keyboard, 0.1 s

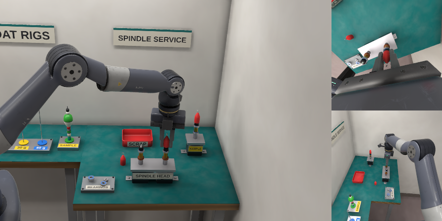R 46 771 1195, 0 100 -1, 100 0 -7, 19. Base. Camera 921, 3 48 88, 100 -6 0

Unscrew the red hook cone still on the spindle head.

> q12 x19
